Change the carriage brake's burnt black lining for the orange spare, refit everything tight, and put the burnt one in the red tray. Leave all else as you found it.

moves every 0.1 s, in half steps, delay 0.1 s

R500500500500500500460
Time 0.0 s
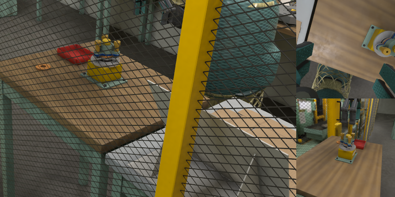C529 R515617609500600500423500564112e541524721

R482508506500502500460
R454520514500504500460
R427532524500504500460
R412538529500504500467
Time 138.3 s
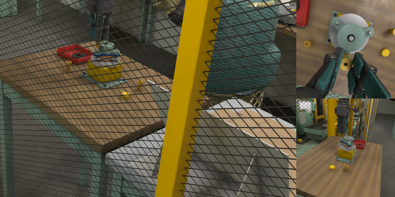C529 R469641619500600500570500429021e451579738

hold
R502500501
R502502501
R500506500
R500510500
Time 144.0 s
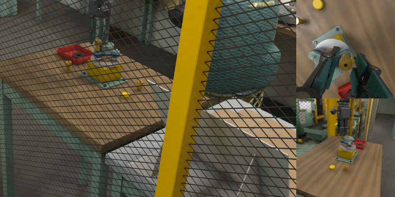C529 R469644620500600500402500480031e470556736

R502500501500386500500e447552510
R503500499500386500500
R500502500500388500500
R500502500502390501500e464546502
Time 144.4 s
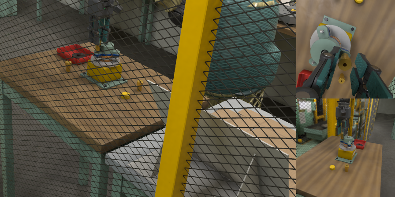C529 R469644620500600500450500413031e460566738

R503500499502392501500
R500500500500392500500e468544499
R500500500500392500500
R500500500500392500500e472540500
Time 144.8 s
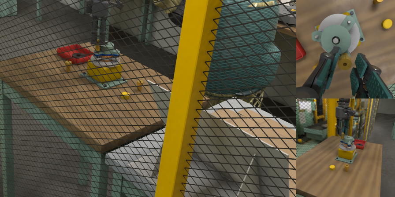C529 R469644620500600500529500404031e453576738

R501500498500418500469
R500502500500500500500
R502500501500574500500e516476500
R503500499500606500500
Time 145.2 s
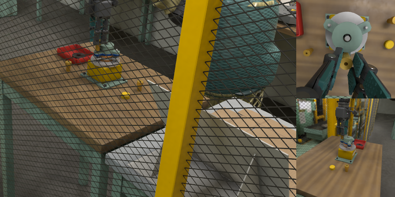C529 R469644620500600500537500407021e452577738

R501500498500610500500e529460499
R501500498500610500500
R502500497500610500500e533458496
R502500497500612500500
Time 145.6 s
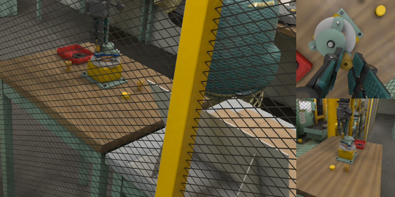C529 R469644620500600500458500409021e458568738

R502500497500614500500
R502500497500614500500e545452492
R502498497500614500500
R502498497500616500500e552450487
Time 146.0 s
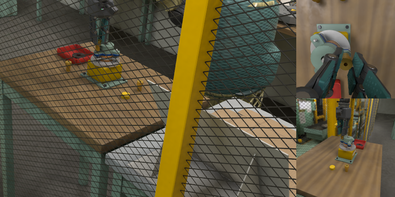C529 R469644620500600500404500471021e468558736

R502498497500620500500
R502498497500620500500e565446481
R502498497499620502500
R502498497500620500500e575448473
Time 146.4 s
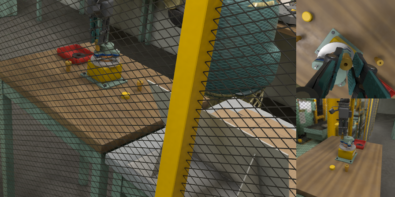C529 R469644620501600500417501556021e481547733

R502498497500622500500
R502498497500622500500e587452464
R502498497502620501500
R502498497502620501500e594462454
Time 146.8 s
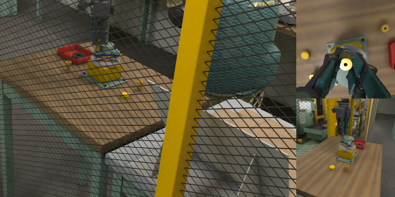C529 R469644620501600500492500600021e499537726

R502498497502620501500
R502500497502620501500e600474446
R502500497502620501500
R502500497502620501500e600486439
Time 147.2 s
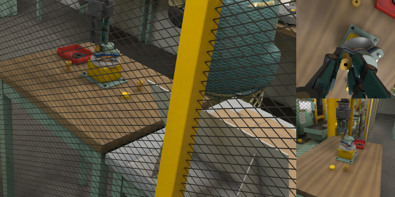C529 R469644620501600500573499568021e519531715

R502500497501620503500
R502500497501598503500
R502498497501550503500
R501498498499514502500
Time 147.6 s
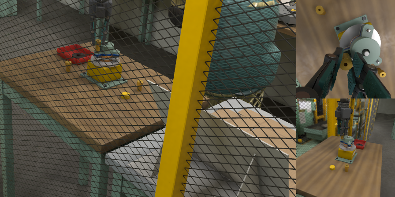C529 R469644620500600500600500508021e535531704

hold
R502498497500500500500
hold
hold
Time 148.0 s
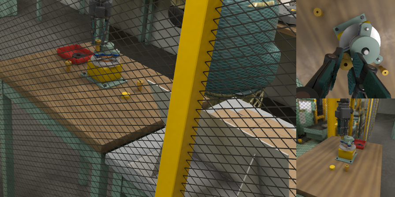C529 R469644620500600500600500507021e535531704

R500500500
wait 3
R501500498500450500514
R502500497500400500510e421498553
R500500500500380500500
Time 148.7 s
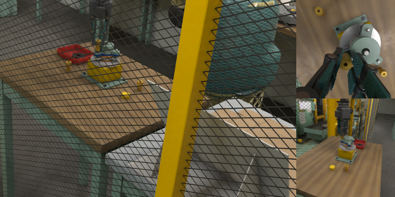C529 R469644620500600501595500531034e527531709

R499498502500380500500e401510564
R503498499500380500500
R500498500500380500500
R499500502500382500500e404530550
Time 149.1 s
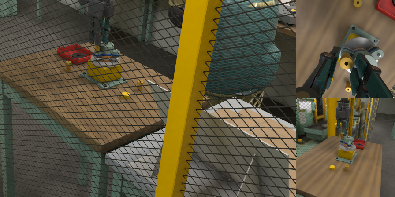C529 R469644620500600500534500594031e507534721

R500500500500380500500
R500500500500382500500e408544540
R501500498500382500500
R500500500500382500500
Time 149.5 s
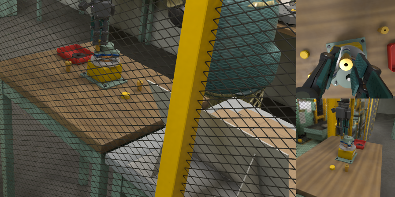C529 R469644620500600500448500585031e488542730

R500500500500380500500e422552525
R500502500502380501500
R500502500502382501500e433556518
R503500499500384500500
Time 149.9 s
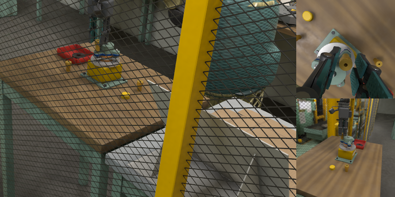C529 R469644620500600500401500513031e472554735

R502500501500384500500
R500500500500388500500e450550509
R501500498502388501500
R500500500502388501500e457550505
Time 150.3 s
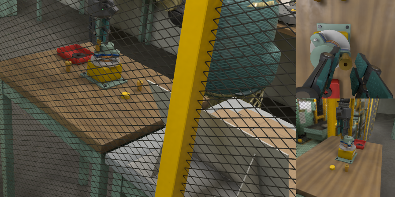C529 R469644620500600500425500433031e462564738

R502500501500390500500
R500502500500392500500
R501500498500392500500e469542500
R501500498500392500500
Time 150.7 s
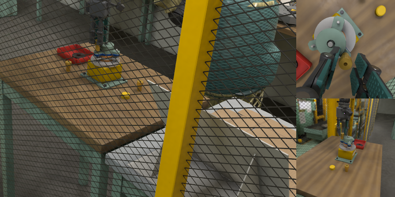C529 R469644620500600500498500400031e454574738

R500500500500390500500e473540498
R502500501502418501469
R503502499500498500500
R503500499500574500500e514478499
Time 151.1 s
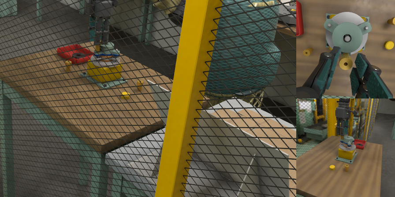C529 R469644620500600500558500419025e451578738

R503498499500604500500
R501498498501610498500
R501498498500612500500e530458497
R501498498500610500500
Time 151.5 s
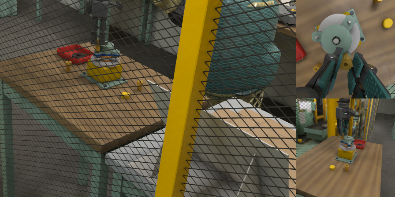C529 R469644620500600500487500401021e457570738

R501498498500610500500e534456497
R501498498500612500500
R502498497500614500500e545452492
R502498497500614500500
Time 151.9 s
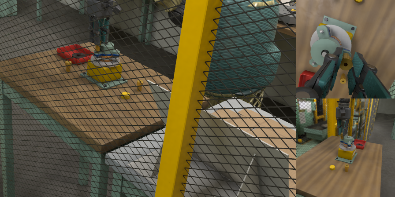C529 R469644620500600500418500443021e465561737

R502498497500616500500e554448488
R502498497500618500500
R501498498500620500500e565446481
R501498498500622500500
